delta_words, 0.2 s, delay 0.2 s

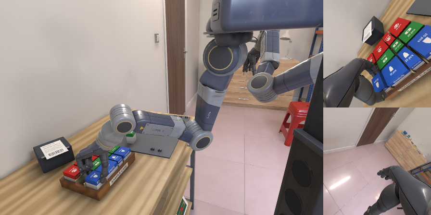R 464 201 972, 0 100 0, 2 0 100, 96, tips 15 -12 123, 21 106 124, 4 106 125, -13 107 122, -28 104 102. L -241 416 464, -10 96 -26, 92 -1 -40, 44, tips 15 -15 125, 24 -74 125, 6 -74 126, -10 -43 56, -22 -42 51. Base. Camera 1259, -2 37 93, 100 5 0

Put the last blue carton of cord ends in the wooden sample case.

R right 0 tipaway 0 L right 1 up 17 away 6 tipaway 0 open 10t500502500i500494500m500495499r500502507l500502505 B500500500
